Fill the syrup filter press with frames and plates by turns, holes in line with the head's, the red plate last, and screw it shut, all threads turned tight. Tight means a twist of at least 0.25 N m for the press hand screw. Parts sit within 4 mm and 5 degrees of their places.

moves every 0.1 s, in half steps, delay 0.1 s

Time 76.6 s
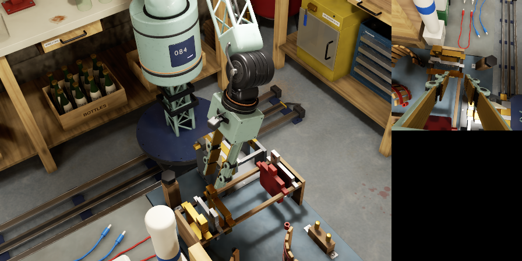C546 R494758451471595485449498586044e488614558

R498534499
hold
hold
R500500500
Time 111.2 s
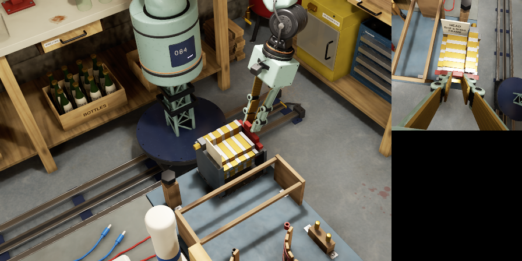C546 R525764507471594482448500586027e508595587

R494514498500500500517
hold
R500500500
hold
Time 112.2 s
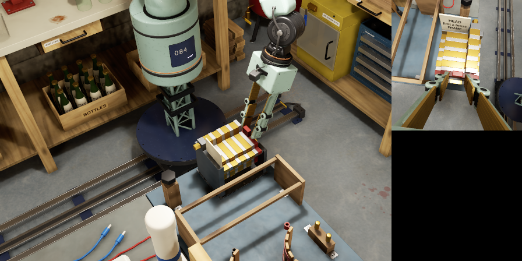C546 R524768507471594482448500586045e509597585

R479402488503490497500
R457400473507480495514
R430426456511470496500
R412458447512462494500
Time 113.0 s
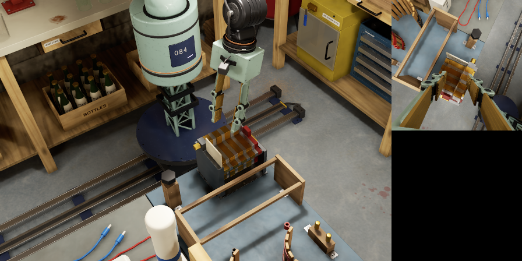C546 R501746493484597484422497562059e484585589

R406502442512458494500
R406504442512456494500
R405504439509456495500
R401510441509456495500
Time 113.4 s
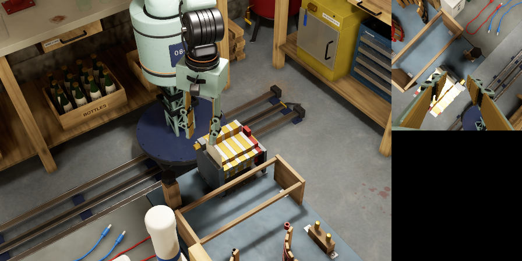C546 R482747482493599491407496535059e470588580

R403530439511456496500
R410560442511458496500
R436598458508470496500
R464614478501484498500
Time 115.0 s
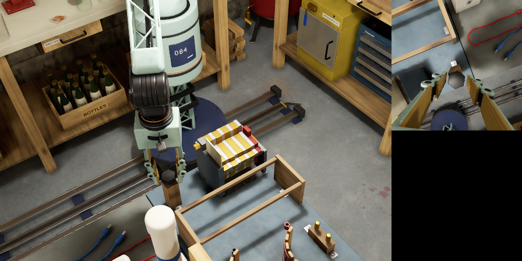C546 R458774467500600499400500497057e454610555

hold
hold
R501492498
R501466498
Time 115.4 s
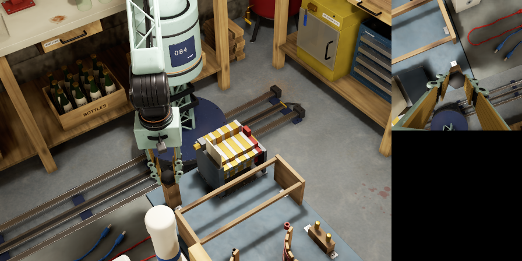C546 R458774467500600499400500497040e454610555

R500434500500498500500
R500398500497492503500
R500378500498484506500
R503368503498476509500
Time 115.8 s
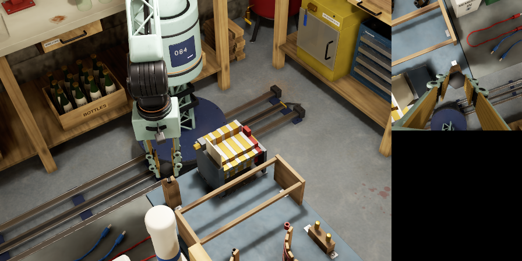C546 R458762467500600498400499495040e454604561

R509376508500464516500
R531400522505440525500
R555432534512420536500
R572474545517410542500
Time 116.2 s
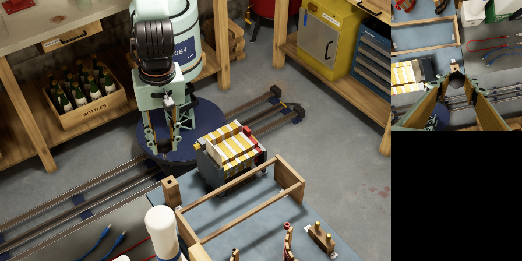C546 R460737469491600496406491468040e459592573

R581504550522408543500
R584524552522406543500
R585528554522408543500
R585528554522408543500
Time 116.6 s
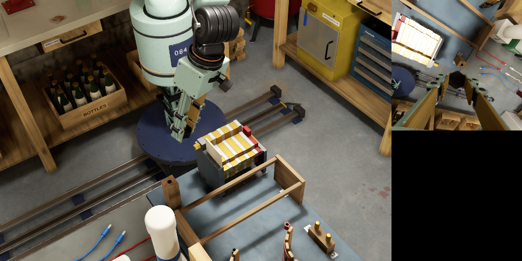C546 R476735478466594495450477417040e478591578

R586526552523408542500
R585526554524408540500
R585526554526410541500
R585528554533418542500
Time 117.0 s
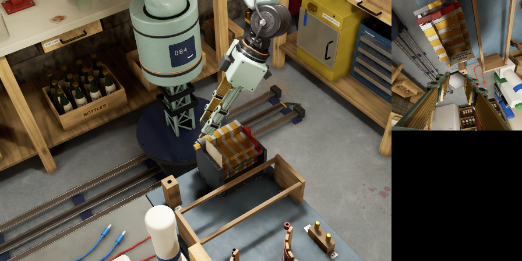C546 R493741489447582479519487403040e498592585

R586528552543428548500
R585528551556440555500
R584526552560448562500
R584526552559450566500
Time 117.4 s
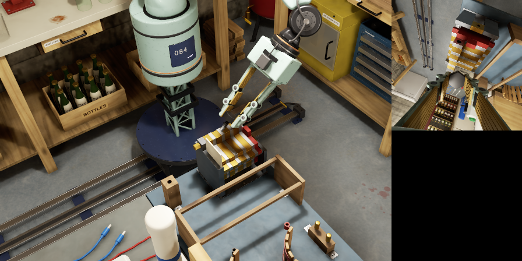C546 R511746500436571469565527429040e517599589

R585528554559448566500
R585528554559448566500
R582530551559450566500
R576536549561452568500
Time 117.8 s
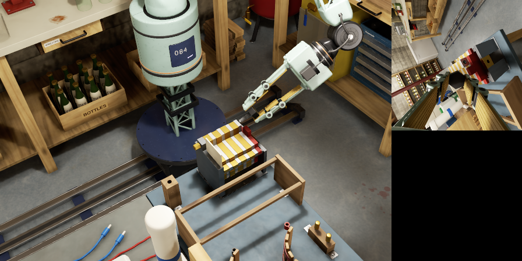C546 R528751510420551469558578477040e542617589

R570546544563454569500
R559558538564458570500
R547570531565462569500
R532582521564470567500
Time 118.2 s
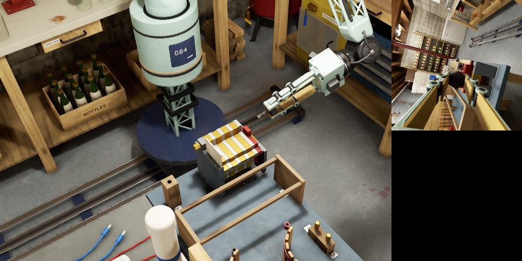C546 R542758518413530460521595525040e564639593

R520592511561476565500
R500596500555482560500
R482588490547488553500
R465562479531492535500
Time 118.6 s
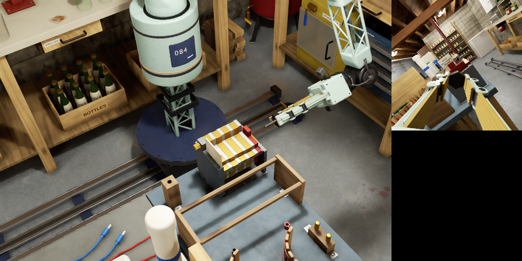C546 R548778522413507451467566567040e578666593

R461532476515496517500
R470508483506498502500
hold
hold
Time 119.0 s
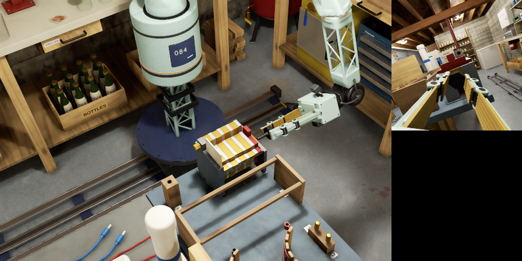C546 R542786518414499448454549574040e578678587

hold
R495502496
R491502492
R489500491
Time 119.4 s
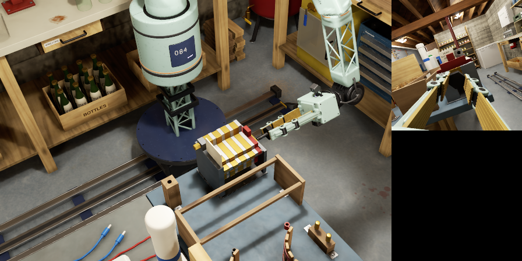C546 R541786518415500448455549574040e577677587

R491500492
R489500494
R491500495495500496500
R494498498471500482500
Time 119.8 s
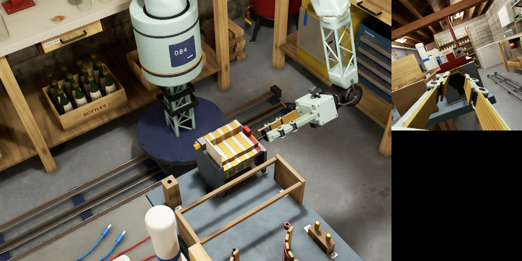C546 R539787516415500448455549574040e576677586

R497498497445500466500
R497498497430502456500
R497498497426502455500
R495498496426500455500
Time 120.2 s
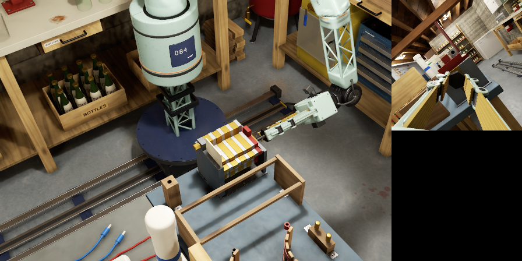C546 R539787516415501448468578554040e576676586

R495498496426500455500
R494498498426500455500
R494498498427500454500
R494498498426500455500
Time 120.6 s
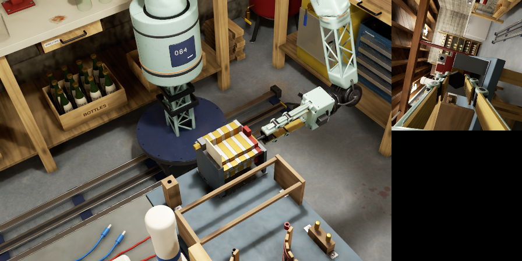C546 R539787516415501448497600506040e576676586

R494498498426502455500
R495498496426502455500
R500498500427500454500
R500500500427500454500
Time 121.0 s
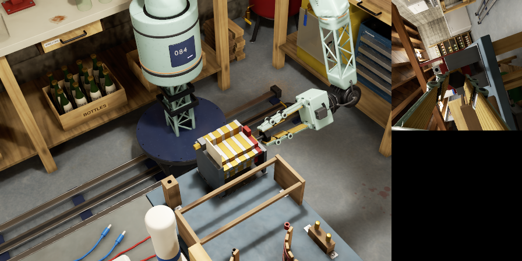C546 R538786515414500448527585455040e576676585

R502500501427500454500
R502500501428500455500
R502500501428500455500
R502500501427500454500
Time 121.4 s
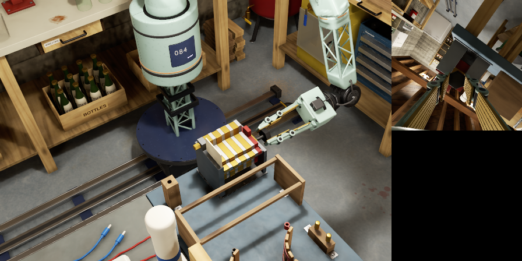C546 R537786515414500448548539421040e576676585

R502500501427500454500
R502500501427500454500
R502500501428500455500
R502500501427500454500
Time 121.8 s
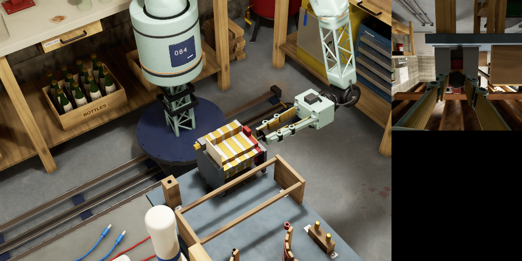C546 R537786515415500448551478417040e576676585

R502500501427500454500
R502500501427500454500
R502500501428502455500
R502500501428500455500
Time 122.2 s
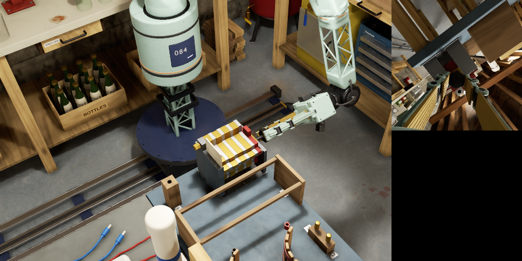C546 R537786515415500448535426443040e575676585

R502500501427500454500
R502500501427502454500
R502500501427500454500
R502500501428500455500
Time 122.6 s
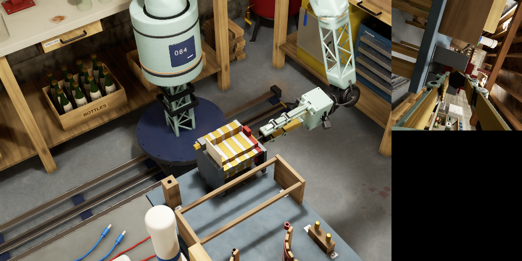C546 R537786515415500448506401490040e575676585

R502500501427502454500
R502500501427500454500
R502500501427500454500
R503500500427502454500
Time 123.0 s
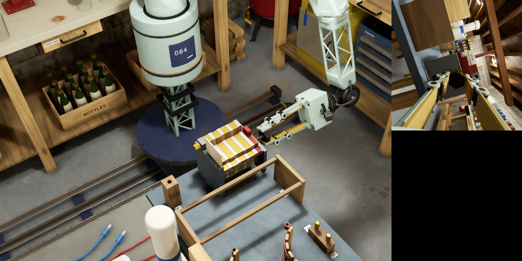C546 R537786515415500448479409535040e575676585

R504500501427500454500
R503500500428500455500
R503500500428500455500
R503500500427500454500
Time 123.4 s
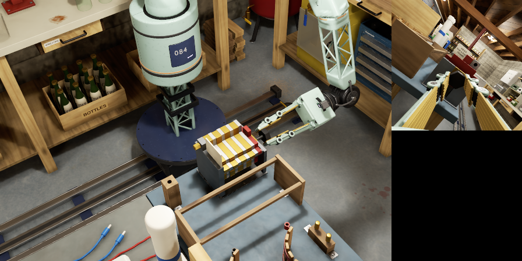C546 R537787515415500448454456577040e575676585

R504500501436500458500
R506500502463500475500
R509500505486500491500
hold
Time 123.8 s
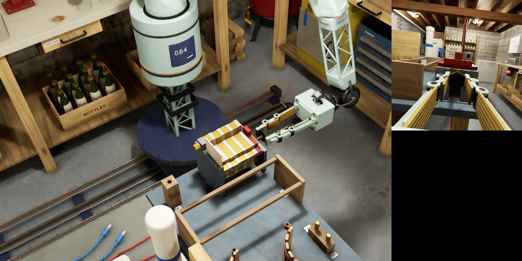C546 R537787515415500448448504585040e575676585

hold
R507500503502500501517
hold
hold
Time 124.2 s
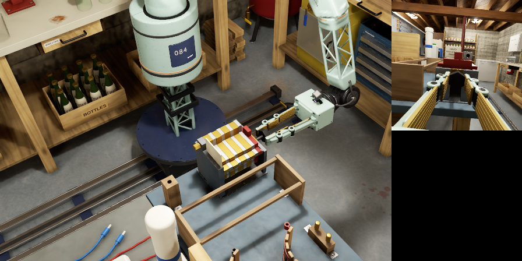C546 R537787515415500448448505585041e575677585

hold
R498502499509500505500
R496500499535500521500
R494498498561500536500
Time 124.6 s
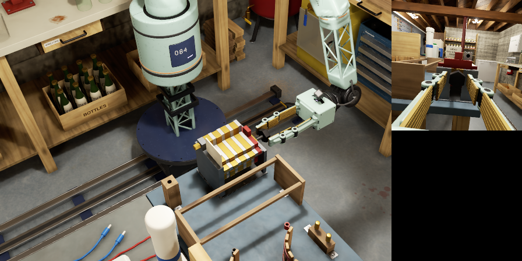C546 R538787516415500448448503585057e576677585

R494498495573500546500
R497500497575500548500
R500500500573500546500
R500498500573500546500
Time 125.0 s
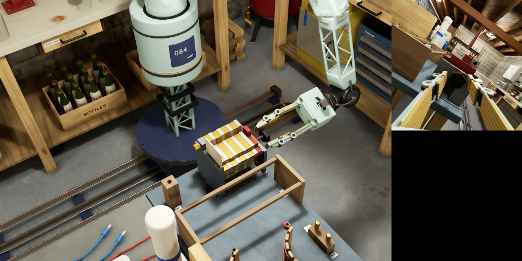C546 R537787515415500448455449574057e575676585

R500500500573500546500
R500500500573500546500
R500500500573500546500
R500500500573500546500
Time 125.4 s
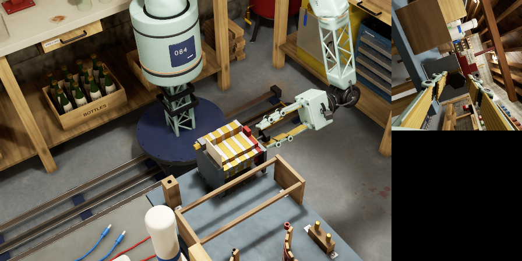C546 R537786515414500448479409535057e575676585

R500500500573500546500
R500500500573500546500
R500500500573500546500
R500500500574500545500
